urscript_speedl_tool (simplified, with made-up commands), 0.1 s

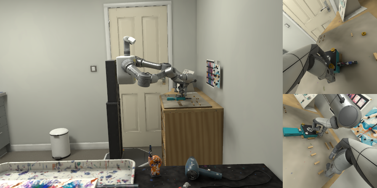R 334 413 2233, 0 100 0, 83 0 56, 6, tips 17 35 122, 18 67 124, 7 47 80, -10 44 71. L 418 495 2442, 1 100 0, 44 0 -90, 5, tips 17 -36 122, 18 -66 123, 7 -48 68, -11 -47 60. Base. Camera 1437, -1 18 98, 100 4 0

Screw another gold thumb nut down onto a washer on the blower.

right: speedl(in_tool([0.000, 0.000, 0.000, 0.00, 0.00, 0.00]), a=5)
right: rq_move(240)
right: set_thumb([0.000, 0.000, 0.000])
right: set_index([0.000, 0.000, 0.000])
right: set_middle([0.000, 0.000, 0.000])
right: set_ring([0.000, 0.000, 0.000])
left: speedl(in_tool([0.000, 0.000, 0.000, 0.00, 0.00, 0.00]), a=5)
left: rq_move(234)
left: set_thumb([0.000, 0.011, 0.000])
left: set_index([0.000, -0.011, 0.000])
left: set_middle([0.000, 0.000, 0.000])
left: set_ring([0.000, 0.000, 0.000])
set_base([0.000, 0.000, 0.00])
